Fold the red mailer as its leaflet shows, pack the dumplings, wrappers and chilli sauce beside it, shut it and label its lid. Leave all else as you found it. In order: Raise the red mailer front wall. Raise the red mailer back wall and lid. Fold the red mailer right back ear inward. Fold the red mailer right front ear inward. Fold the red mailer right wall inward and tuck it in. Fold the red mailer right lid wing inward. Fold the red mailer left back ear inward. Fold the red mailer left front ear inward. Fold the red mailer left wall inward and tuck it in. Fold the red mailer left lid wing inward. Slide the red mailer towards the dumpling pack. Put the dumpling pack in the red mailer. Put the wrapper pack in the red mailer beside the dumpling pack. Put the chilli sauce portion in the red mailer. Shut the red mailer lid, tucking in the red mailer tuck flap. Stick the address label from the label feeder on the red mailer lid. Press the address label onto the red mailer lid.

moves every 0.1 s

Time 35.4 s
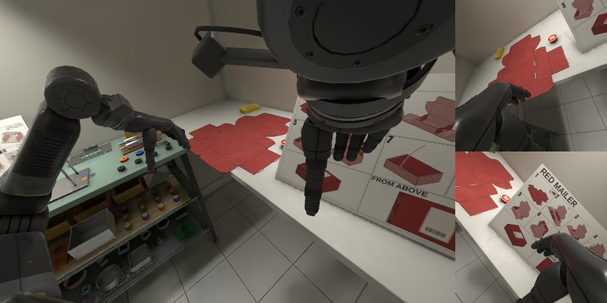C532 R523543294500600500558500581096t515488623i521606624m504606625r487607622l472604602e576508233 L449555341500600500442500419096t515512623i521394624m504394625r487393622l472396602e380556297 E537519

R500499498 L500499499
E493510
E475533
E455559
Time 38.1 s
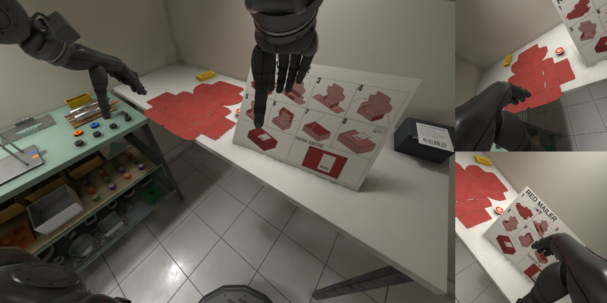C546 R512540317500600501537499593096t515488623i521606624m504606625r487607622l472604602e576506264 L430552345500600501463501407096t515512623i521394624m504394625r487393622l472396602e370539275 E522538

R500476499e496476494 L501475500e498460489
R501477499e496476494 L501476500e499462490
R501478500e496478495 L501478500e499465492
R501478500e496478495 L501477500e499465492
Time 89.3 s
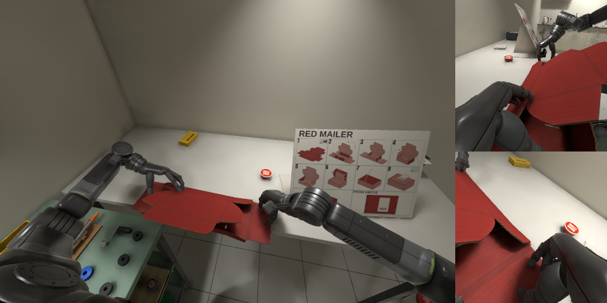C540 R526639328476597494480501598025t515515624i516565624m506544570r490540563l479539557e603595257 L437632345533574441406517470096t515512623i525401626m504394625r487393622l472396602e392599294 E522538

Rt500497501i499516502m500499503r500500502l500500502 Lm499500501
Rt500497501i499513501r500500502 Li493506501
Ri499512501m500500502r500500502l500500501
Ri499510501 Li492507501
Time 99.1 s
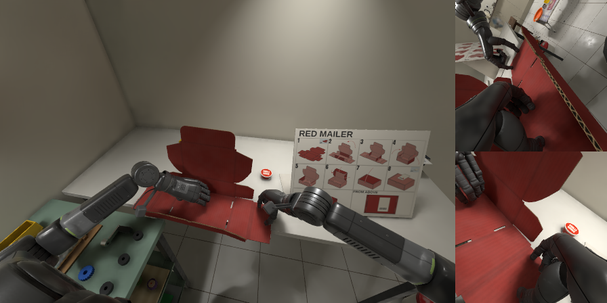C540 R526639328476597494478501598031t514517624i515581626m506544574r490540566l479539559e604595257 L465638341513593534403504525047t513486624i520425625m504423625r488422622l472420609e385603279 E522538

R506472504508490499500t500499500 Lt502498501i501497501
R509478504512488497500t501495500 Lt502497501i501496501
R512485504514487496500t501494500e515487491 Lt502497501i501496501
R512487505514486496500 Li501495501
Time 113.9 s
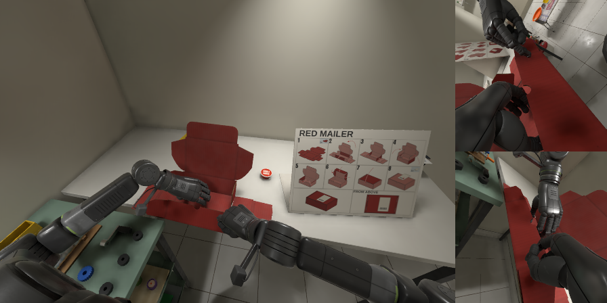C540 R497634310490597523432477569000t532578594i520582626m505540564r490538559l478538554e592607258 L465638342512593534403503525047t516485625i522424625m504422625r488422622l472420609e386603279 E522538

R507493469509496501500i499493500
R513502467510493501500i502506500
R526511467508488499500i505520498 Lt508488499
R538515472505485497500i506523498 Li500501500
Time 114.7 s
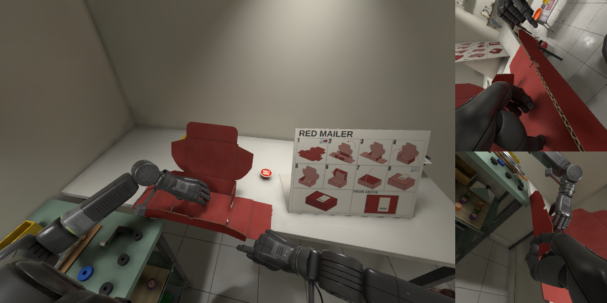C540 R518639295485595528414473544000t532578595i528609622m505540564r490538559l478538554e616592239 L465638342512593534403503525046t515484625i521424626m504422625r488422622l472420609e385603279 E522538

Re503492503
hold
R501500502500500500500
Li501499500
Lt509489498
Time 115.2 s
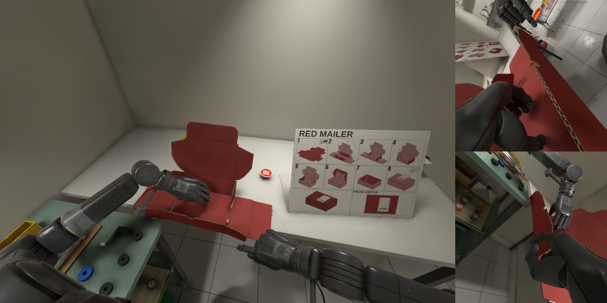C540 R518640295485595527414473544000t532578595i529610621m505540564r490538559l478538554e617590240 L465638342512593534403503525046t515484625i521423625m504422625r488422622l472420609e385603279 E522538

Re498507496
Re496518489
Re492527483 Li500499500
Re489530480
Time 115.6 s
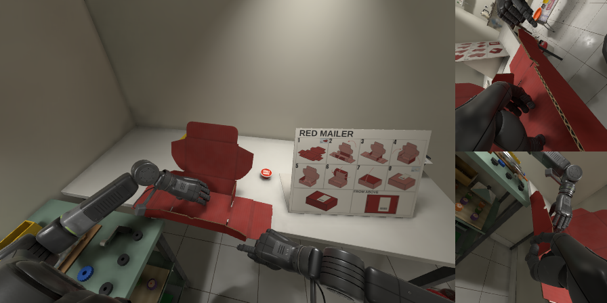C540 R518639295485595527414474544000t532578595i529610621m505540564r490538559l478538554e616595236 L465638342512593534403503525046t515484624i521423625m504422625r488422622l472420609e385603279 E522538

Re487530479 Lt509489499
Re484531479 Li500499501
Re482532479 Lt509489500
Re479532480
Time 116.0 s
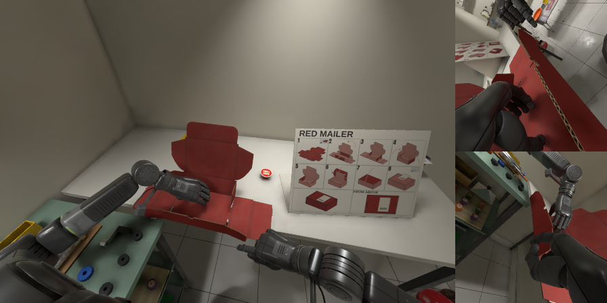C540 R519639295485595527414474543000t532578595i529610621m505540564r490538559l478538554e610607229 L465638342512593534403504525046t515484624i521423625m504422625r488422622l472420609e385603279 E522538

Re476531480 Lt509489500i501498501
R500500502e473530480
Re469530480
R501501502e469527481
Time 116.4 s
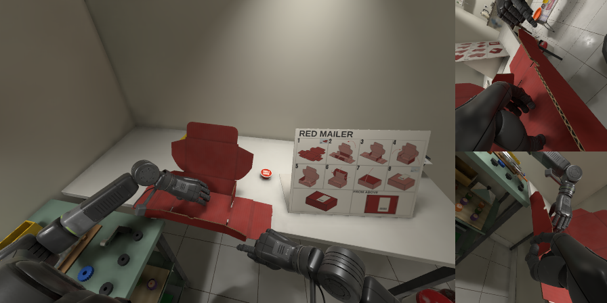C540 R518639295484595527414473543000t532578595i529610621m505540564r490538559l478538554e600619221 L465638342512593534403503525046t515483625i521423626m504422625r488422622l472420609e385603279 E522538

Re478518487
Lt508490499
hold
Lt508491499
Li500497500
R501500502
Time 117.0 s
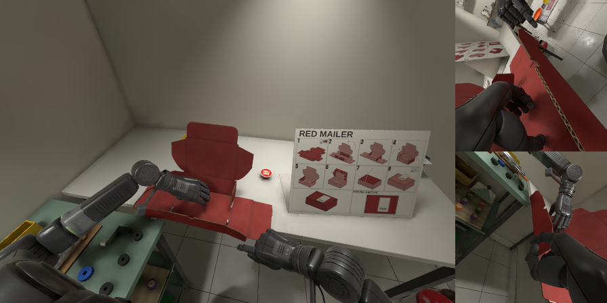C540 R519640295485595527414474543000t532578595i529610621m505540564r490538559l478538554e595623218 L465638342512593534403504525046t515484624i521423625m504422625r488422622l472420609e386603279 E522538

R503500512498500500500
R505500526495500499500
R507498536493500498500
R507497538492499498500
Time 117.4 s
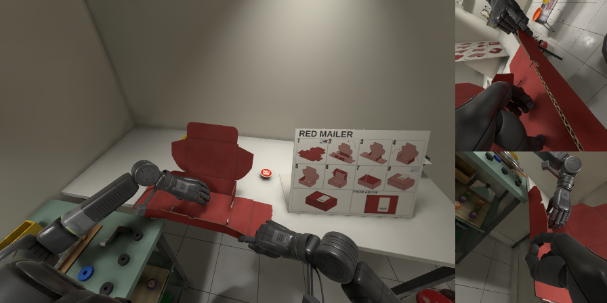C540 R520640303486596522414477545000t532578595i529610621m505540564r490538559l478538554e594622227 L465638342512593534403503525046t515483624i521423625m504422625r488422622l472420609e386603279 E522538

R503497537493499498500i500499501 Lt509491499
R497497537494498497500 Lt509492499
R488496535495496495500i499500500 Li501497500
R481495532497494493500 Li501497501
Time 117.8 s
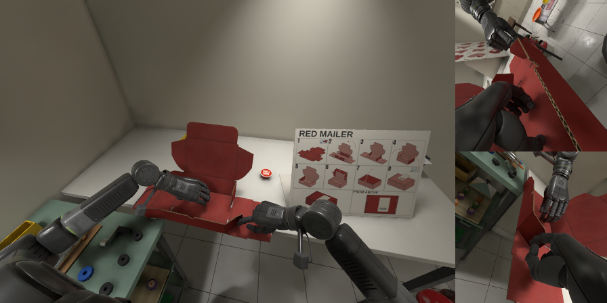C540 R519638316489599513411485543000t532578595i530608622m505540564r490538559l478538554e590619243 L465638342512593534403503525046t515484624i521423625m504422625r488422622l472420609e385603279 E522538

R475495526498492490500i499502499
R471494520498490488500 Li501496501
R468494513497489487500i499502500 Lt508491500
R467494508496488487500
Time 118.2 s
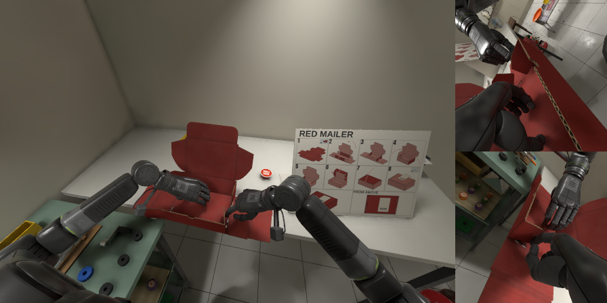C540 R509636323503600509405500532000t532578595i528609622m505540564r490538559l478538554e580612260 L465638342513593534403504525046t515484624i521423625m504422625r488422622l472420609e385603279 E522538

R470496503494487490500i499503499
R475497499490487493500i500502499
R482501497486488497500i501502499 Lt508492500
R487502497484489501500e483483519
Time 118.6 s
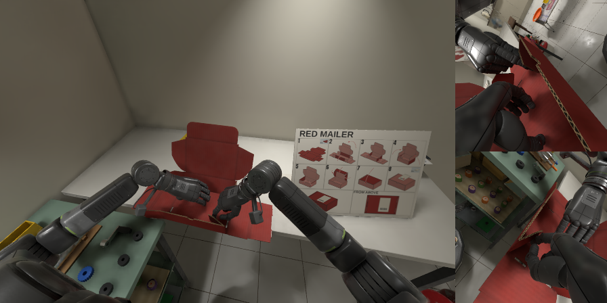C540 R499635323513599499402513514000t532578595i528610621m505540564r490538559l478538554e569605271 L465638341512593534403504525046t515483624i521423625m504422625r488422622l472420609e386603279 E522538

R493502499488493502500e492486513
Lt508493500
Ri501501500
hold
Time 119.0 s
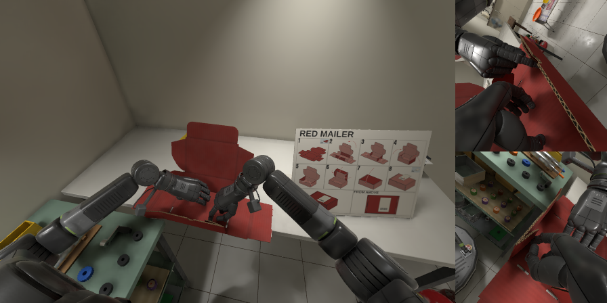C541 R496635322512599489401512507000t532578595i528611621m505540564r490538559l478538554e567601275 L465638341512593534403503525046t515483624i521423625m504422625r488422622l472420609e386603279 E522538

hold
Ri501501499 Lt508493500
R504499503502502501500i501500499
R511493506509505501500e522494497
R518486508514509502500i501500500e534494493
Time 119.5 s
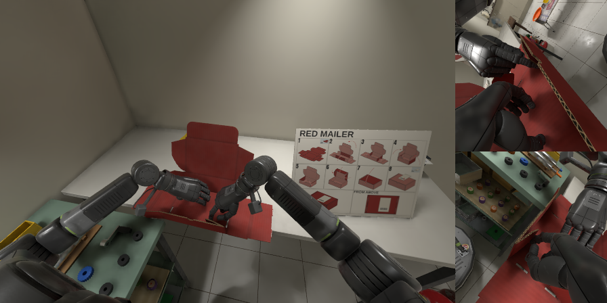C541 R498635323511599493401511510000t532578595i529611621m505540564r490538559l478538554e570601274 L465638341512593534403503525046t515483624i521423625m504422625r488422622l472420609e386603279 E522538

R522478505514512505500i501500500 Lt508494500
R521474499511514509500
R518472493509514512500i500499501
R511476485508514513500
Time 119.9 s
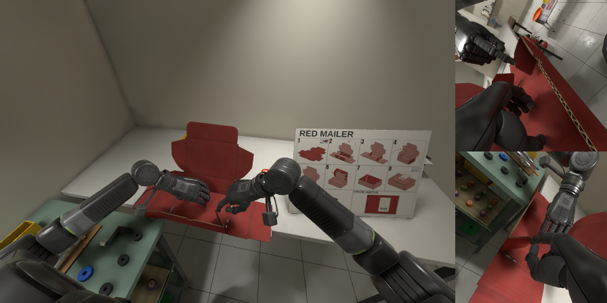C540 R505625323501600509404499528000t532578595i530610621m505540564r490538559l478538554e583602267 L465638341512593534403503525046t515483625i521423625m504422625r488422622l472420609e385603279 E522538

R500485475508515513500i499500500e513526467 Li500495500
R490493468508516512500i499500500e503534463
R486500464508516512500 Lt508494499
R486506463507516512500 Lt508495500
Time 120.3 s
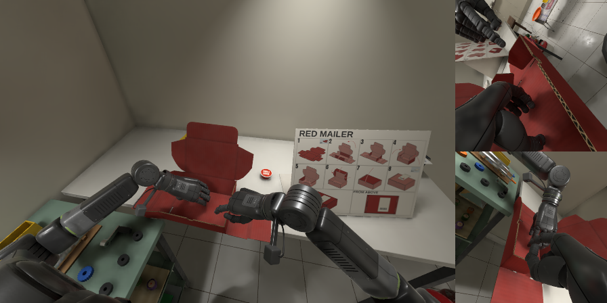C540 R502621312488597521414479546000t532578595i529610621m505540564r490538559l478538554e586614254 L465638342512593534403503525047t515483624i521421625m504422625r488422622l472420609e385603279 E522538

R486514461506517512500
R486523463505517512500 Li501497501
R487532471505518511500
R490534484505516509500 Li501497501
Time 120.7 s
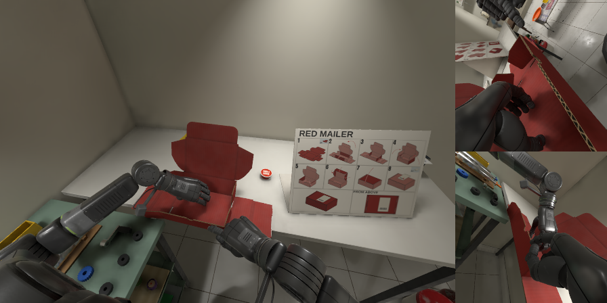C540 R496629298479592532431463562000t532578595i529610621m505540564r490538559l478538554e581628231 L465638342512593534403503525047t515484624i521422625m504422625r488422622l472420609e385603279 E522538

R494526502504513505500
R499515516502508502500
R502506524501505501500
R503502522500503501500 Li501497500
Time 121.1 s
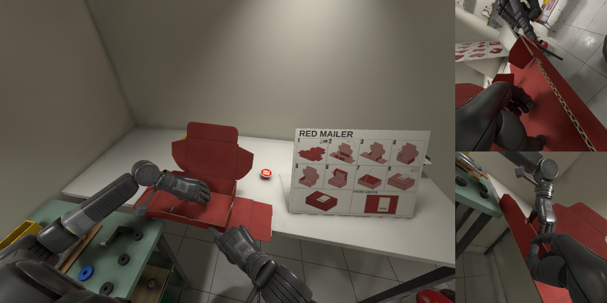C540 R494636302479590539442457569000t532578595i529610621m505540564r490538559l478538554e575633222 L465638342512593534403504525047t515484624i521422626m504422625r488422622l472420609e386603279 E522538

R502500513
R503499504499501499500 L501509499
R504498497496500498500 L499497499497500499500
R506496493494499497500 L491485500495498498500
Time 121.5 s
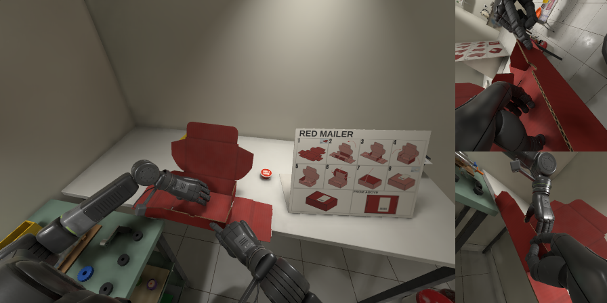C541 R495636303480591537442459570000t532578595i529610622m505540564r490538559l478538554e575632224 L465638341512594533403503525046t516482625i521420626m504422625r488422622l472420609e385602279 E522538

R506495490492499497500 L474478504492495497500i501500500
R507494487492499497500 L457478507490492497500t497503500i500502500r500499500
R508495487492499497500 L446482510488490497500t493505500i499502500
R511495488493498497500 L443485511487489497500t493506500m500499500l500499500
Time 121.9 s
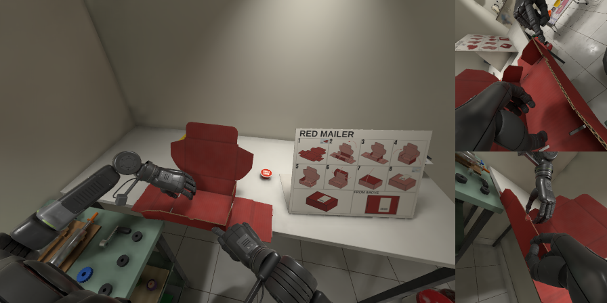C541 R497634298484595528440468573000t532578595i529610622m505540564r490538559l478538554e576631226 L450630343513596523402510515045t519482625i522421626m504422625r488421622l472420609e379595275 E522538

R515495490494498497500 L444487512486489497500
R520495491495498497500 L449488513486490497500t499504500i500497500m500497500r500497500l500497500
R523495493497498498500 L459489515486490495500l500497500
R524496494498498498500 L471491516487490494500t500503500i500497500m500497500r500497500l500497500
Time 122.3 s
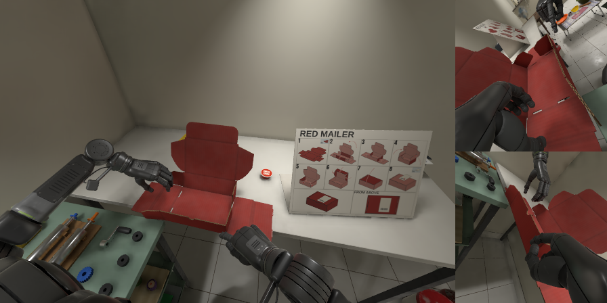C541 R504632294487597521437475573000t532578595i529610622m505540564r490538559l478538554e582629227 L430626347517598507401517499052t515487625i521419626m504420625r488419622l472417609e377591274 E522538

R525496494 L482493516488491493500t500504500i500497500m500496500r500497500l500496500
R524496494499498498500 L490496515489492494500t500504500i500497500r500497500
R525496495 L495497515490493494500t500505500i500495500m500495500r500495500l501499500
R525497497500498499500 L498497514490493493500l500497500
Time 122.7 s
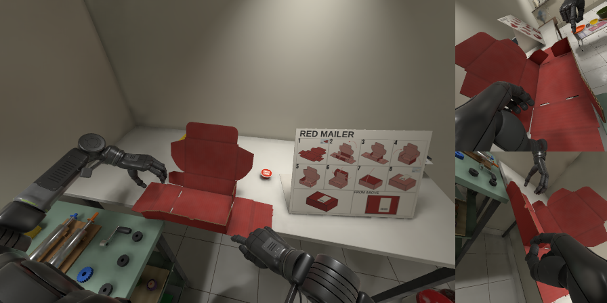C541 R513630292488597520435478572000t532578595i529610621m505540564r490538559l478538554e590625224 L425624352526596494404525485061t515491625i521415626m504415625r488415622l472413609e378590280 E522538

R525499499502497500500 L499497514491493493500t500505500i500495500m500495500r500495500l500496499
R525499501504497501500 L499498513491493493500t500504500m500496500r500496500l500496499
R525500503506497501500 L499498513492494493500t500505500i500495500m500495500r500495500l500495498
R524501504507496502500 L499498513491494493500t500505500i500496500m500496500r500496500
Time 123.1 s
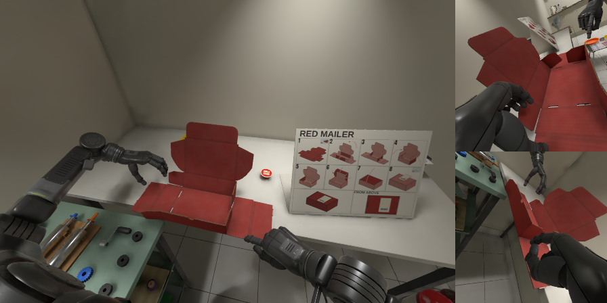C541 R523630292487596524432474569000t532578595i529610621m505540564r490538559l478538554e600620217 L425623357536592485409532473072t515496625i521410626m504409625r488409622l472407608e381591285 E522538

R523502506507496502500 L500498513491494493500t500505500i500495500m500495500r500495500l500496498
R522503506507496503500 L500498513491493493500t500505500i500496500m500496500r500496500l500495498
R522503506507496503500 L500498513492493493500t500504500i500496500m500495500r500496500l499493497
R522503506508496502500 L499498513492493494500t500504500i500496500m500495500r500496500l499494497
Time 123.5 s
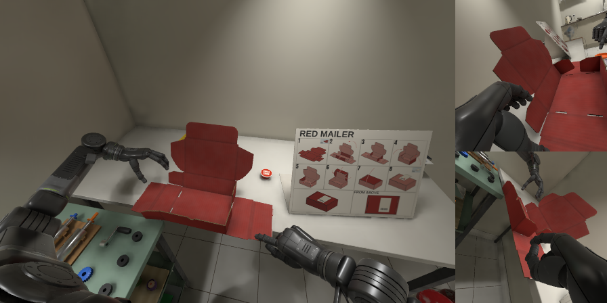C541 R531631295483593532429466562000t532578595i529610621m505540564r490538559l478538554e608613210 L424622362547586478415536461085t515503625i521404626m504404625r488403622l473404607e385592290 E522538

R522502506508497502500 L499498513491494493500t500504500i500496500m500496500r500495500l500495498
R521502506507497503500 L499498513491494493500t500504500i500496500m500496500r500495500l500495497
R521502506507497503500 L500498513491494493500t500504499i500496499m500496500r500496500l500495497
R522502506508496502500 L499498512491493494500t500504499i500496499m500495500r500496500l499496498
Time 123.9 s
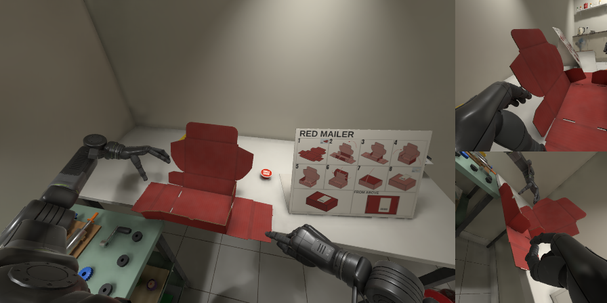C541 R538631297478589540428457555000t532578595i529610621m505540564r490538559l478538554e615606205 L424621367557578473423539450096t515508624i521398625m504398625r487397622l472399604e390593296 E522538

R522502506508496502500 L499498512491493493500t500504499i500496499m500496500r500496500l500498499
R519502506506497502500 L500498510493494494500l500498499
R512501503 L501499506
L500499502
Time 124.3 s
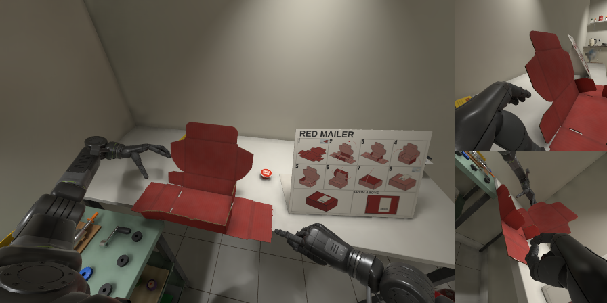C541 R545632300474585546427452548000t532578595i529610621m505540564r490538559l478538554e619598203 L424621371565570470430539440096t515512623i521395624m504394625r487393622l472395602e393593299 E522538

R501499500501500500500 L500499500500500500500
hold
R501500500
R501500499
hold
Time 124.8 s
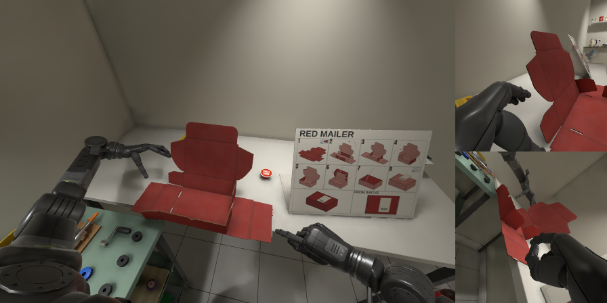C541 R545632300474584547427451548000t532578595i529610621m505540564r490538559l478538554e619598203 L424621371565570470430539440096t515512623i521395625m504394625r487393622l472395602e393593300 E522538

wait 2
R500499498 L501498499
R500499497
hold
R501499499 L501499499
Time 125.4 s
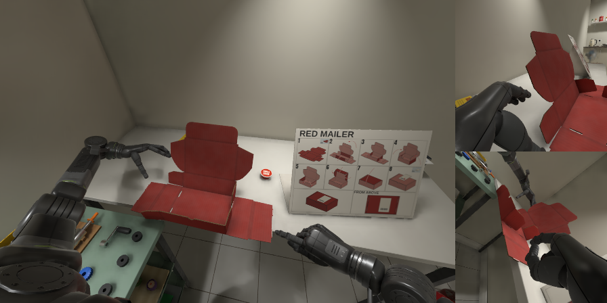C541 R545632299474585547427451548000t532578595i529610621m505540564r490538559l478538554e620598203 L424621371565570470430539440096t515512623i521395625m504394625r487393622l472395602e393593299 E522538

hold
hold
Rt500499501
Rt499487515i496499501m500501501
Rt495461529i492498502m501501504r500500502l500500501
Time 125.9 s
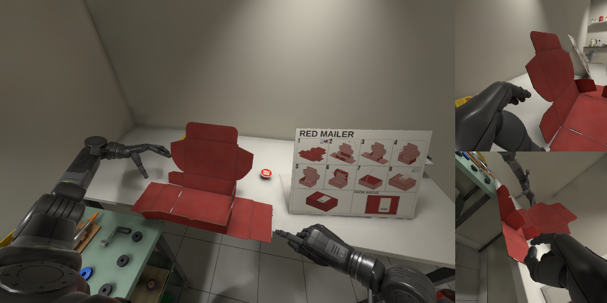C541 R545632299474585547427451548000t532570604i526610622m505540565r490538559l478538554e620598203 L424621371565570470430539440096t515512623i521395625m504394625r487393622l472395602e393593299 E522538

Rt489434528i490496502m501501506r500501505l500500502
Rt487434515i492496502m501502508l500501504
Rt488449500i495497500m500503506l501501503
Rt492472495i497499500r500502503l501501503
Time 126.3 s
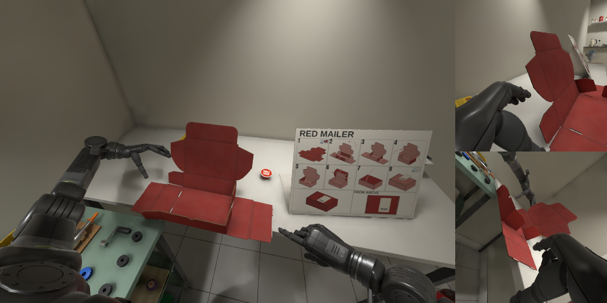C541 R545632299474585547427451548063t518496625i516603625m506543573r490539564l478539558e619598203 L424621371565570470430539440096t515512623i521395625m504394625r487393622l472395602e393593299 E522538

Rr500501501
Rr500501501
Rr500500501
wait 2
R500507499499499501500t500502501i500499500 L504501498t500498501i500502501m500502500r500503500l500502501
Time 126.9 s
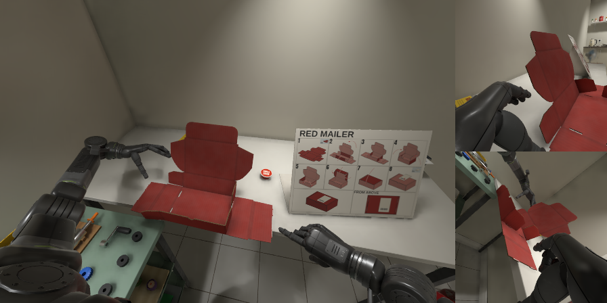C541 R545632299474585547427451548071t515488623i515604624m506544574r490540566l479539560e620598203 L424621371565570470430539440096t515512623i521395625m504394625r487393622l472395602e393593299 E522538

R500513499498497501500t500503502i500498501 L507504497499499501500t500495501i500503501
R500518500497496501500 L509506496t500496501i500504501m500505500r500504500l500503502
R500517500498496501500t501504501i500499500 L510506496499499501500t500494502i500504501m500502500r500506500l500505503
R499518500498496501500t500510503i500493502m500500499r500501499l500500499 L510506496499499500500t501481503i499510502m500506500l500504502
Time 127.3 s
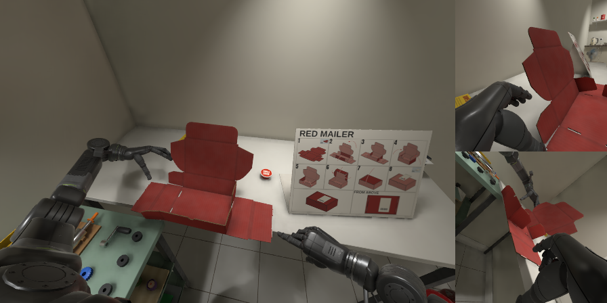C541 R544638299471585543425452546066t515491624i515601625m506544574r490540566l479539560e619599205 L426623369564571470430538439093t515507624i521400626m504398625r487399622l472399604e392595297 E522538

R499518499497496501500t500502500i500498500m500500501r500501500l501500500 L510506496499499500500t500497500i500503500m500504500r500502500l500499500
R499518499497496501500t500503501i500495501m500500501l501500500 L509506496i500501499m500505500r500504500l500502501
R499518499497497501500t500513502i500485502m500500498r500500498l500500498 L509506496499499501500t500505498i500499499m500505500r500504500l500504502
R499518499498497501500t500501499i500503498m501500500r500500501l499500500 L509506496t500499499i500502499m500505500r500504500l500504502
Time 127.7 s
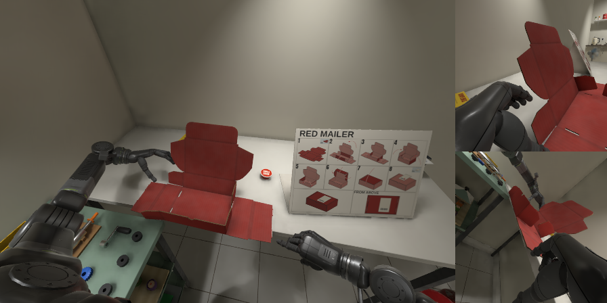C541 R543645299468587538424452544051t515500626i515588628m506544574r490540565l479539559e617602206 L430626368564570470431537438084t515502625i521404626m504404625r488404622l472404606e392598295 E522538

R500517500498497501500m500500501l500500501 L510506496499499501500t500496500i500503500m500505500r500504500l500504502
R501511500t500494498m500500501 L510506496t500495500i500503500m500505500r500504500l500503501
Ri500507498 L510507496t500495500i500504500m500505500r500504500l500504501
Ri500505498 L513510495t500496500m500504500r500504500l500503501
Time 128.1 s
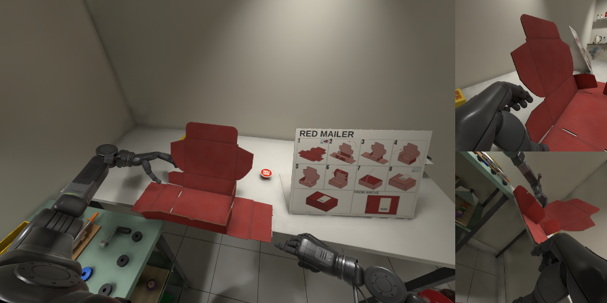C541 R543650299466587536423452543056t515497624i515593627m506544574r490540566l479539560e615605207 L433628367564571470431536437072t515497624i521408626m504411625r488409622l472409608e392600292 E522538

Ri500505498 L516515493501500499500t500496500i500504500m500503500r500504500e501508493
Rt500513501i500496500m500500499r500500498l500500499 L515519494502501499500i500501500m500501500
Rt500501500i500507498m499500500r499500500l500500499 L512521495503501499500t501487500i500506500m500504500
Rt500497500i500507498m500500501l500499500 L507521497502501499500t500499500i500501500m500501500
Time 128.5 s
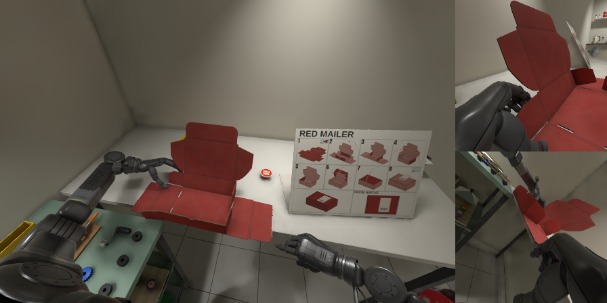C541 R543650299466587536423453543048t515504625i515589628m506544574r490540565l479539559e615605207 L438635365565570471431538438062t517490625i521413626m504414625r488413622l472411609e393603291 E522538

R499500501m500500501r500500501l500500501 L503520498t499496500i500503500m500502500
R489501504 L502517499t494509500i500499500m500499500
R478500508499500500500 L504515498t490513500
R477487508496502501500 Lt486518501
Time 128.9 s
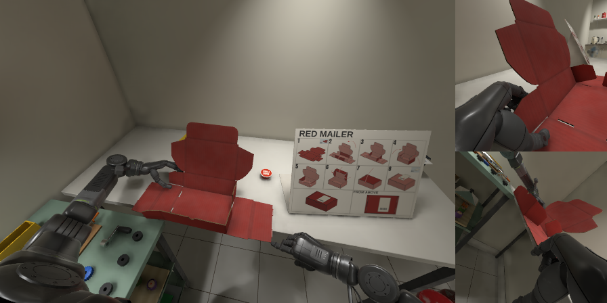C540 R539650300466587536423453543056t515497625i515593627m506544575r490540566l479539560e614606210 L438638366565570471431539439051t526480623i521414626m504415625r488413622l472411609e395604293 E522538

R483472506492504501500t500505501i500502500m500500499r500500499l500500499 Lt484521500m500499500
R489462503490505501500t500523501i500485501m500500497r500500497l500500498 Lt482523500
R490460503490505500500t502539497i502466499l501500497 Lt480525499
R488462506492503500500t502541493i502461496m500500497r500500497 Lt478526498
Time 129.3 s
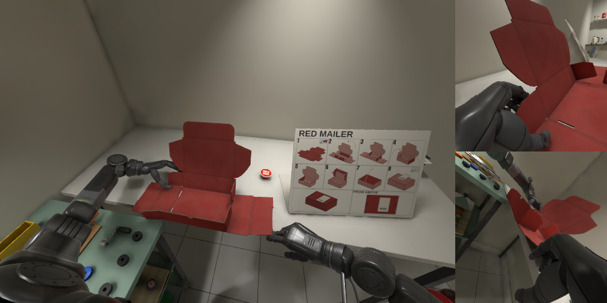C540 R533638301468590528426457552025t515520626i516575628m506544572r490540564l479539558e615604216 L439638366565570471431539439054t526482624i521413626m504414625r488413622l472411609e395604293 E522538

R484463509494499499500t500478499i499522497m500500502r500500502l500500502 Lt476527497
R480465512496496498500i498538498r500500502l500500502 Lt474528496
R477467514497494498500t499493501i498509499r500500502 Lt472529495
R473472516498494498500t500514498i500483498r500500501 Lt470529493
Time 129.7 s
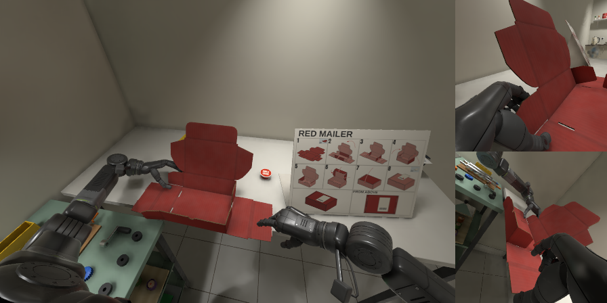C540 R526625305469592522423462552044t515508626i515589626m506544574r490540565l479539559e613603229 L439637366565570471431539438057t524485625i521413626m504414625r488413622l472411609e395604293 E522538

R470476517498494497500t499493499i500508499 Lt468529492
R467481518498494498500t500478499 Lt467528491
R467485519499494498500t500498500i500496499 Lt468526492
R465490521499493499500t500507499i500489499 Lt469523492
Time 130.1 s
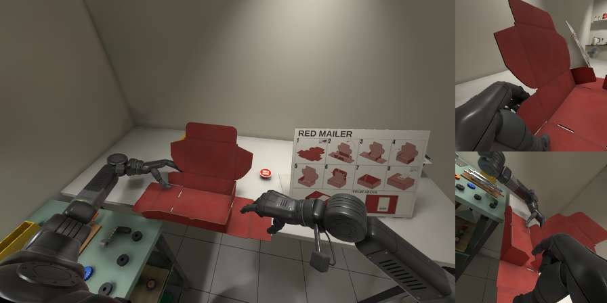C540 R514617311470594517418465546049t515503625i515590626m506544574r490540566l479539559e605603246 L439637366565570470431538438058t522486625i521413626m504414625r488413622l472411609e394604293 E522538

R466493521500493500500t500503499i500497499 L498517498503501500500t471521493
R477497515t500491499i500512499 L498516497507503499500t473519494
R490499507t500485500i500515500 L498514495511505498500t476518495
R499499503500500500500 L499512494513506497500t476517495
